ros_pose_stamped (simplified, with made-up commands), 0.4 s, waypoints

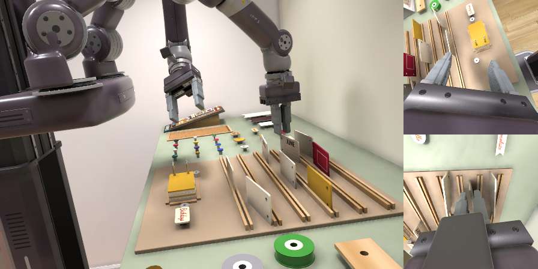R 538 -23 81, 0 0 -100, 99 13 0, 14. L 288 -39 168, -2 -71 -70, -84 39 -38, 70. Base. Camera 275 -832 292, 5 97 -23, 99 -9 -12
right_pose: {position: {x: 0.5382, y: -0.0228, z: 0.0806}, orientation: {x: 0.661, y: 0.750, z: 0.000, w: 0.001}}
right_gripper: {position: 0.0144}
left_pose: {position: {x: 0.2881, y: -0.0394, z: 0.1681}, orientation: {x: 0.438, y: -0.812, z: 0.335, w: 0.192}}
left_gripper: {position: 0.0702}
base: {forward: 0.0000, left: 0.0000, turn_left: 0.000}

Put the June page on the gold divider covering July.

right_pose: {position: {x: 0.5383, y: -0.0235, z: 0.0587}, orientation: {x: 0.661, y: 0.750, z: 0.000, w: 0.002}}
left_pose: {position: {x: 0.2881, y: -0.0392, z: 0.1680}, orientation: {x: 0.438, y: -0.812, z: 0.335, w: 0.192}}
base: {forward: -0.0001, left: 0.0001, turn_left: 0.000}
